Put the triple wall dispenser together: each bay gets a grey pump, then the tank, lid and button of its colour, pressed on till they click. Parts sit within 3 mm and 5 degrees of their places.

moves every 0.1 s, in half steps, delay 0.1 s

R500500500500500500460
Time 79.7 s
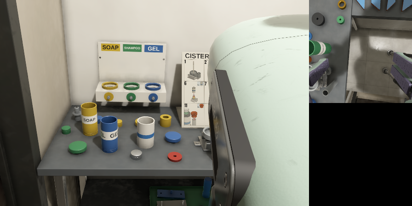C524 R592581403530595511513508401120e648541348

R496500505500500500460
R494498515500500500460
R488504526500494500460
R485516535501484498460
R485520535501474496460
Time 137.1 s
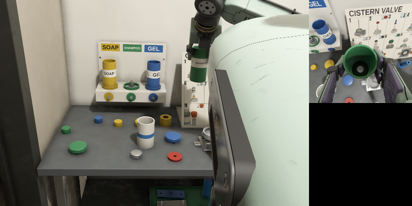C524 R536552468506575566600500492052e615538399

R406508549502488501500
R406504549502486501500
R407504554502486501500e419528547
R408506556501486502500
R411506559501486502500
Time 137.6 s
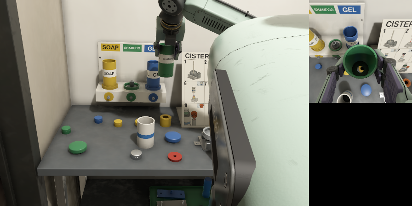C524 R510554482498575566600499504052e593542414

R415502562504486501500
R417506567502486501500
R422512573502488501500
R434526574504488501500
R448540570504488501500
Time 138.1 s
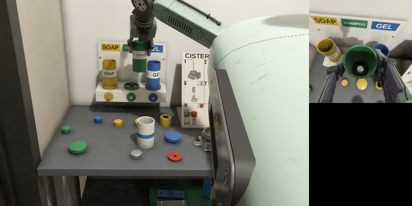C524 R487556500489575565599500516052e568546420

R468548559502492501500
R482550545502496501500
R496538528
R501524517e504508501
R504512507
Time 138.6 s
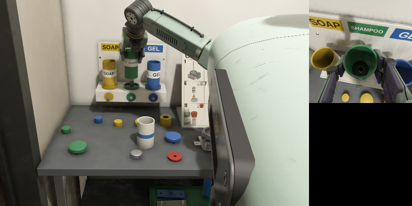C524 R480568512486574565598500522052e557553422

hold
R500500500
hold
R500502500
R500504500
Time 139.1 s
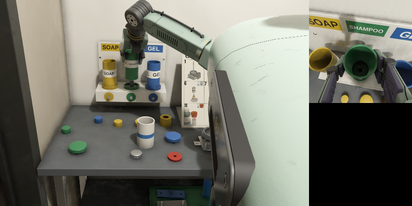C524 R480569513486574565598500522052e557553422

R500508500
R500518500
R500526500
R500530500
R500530500
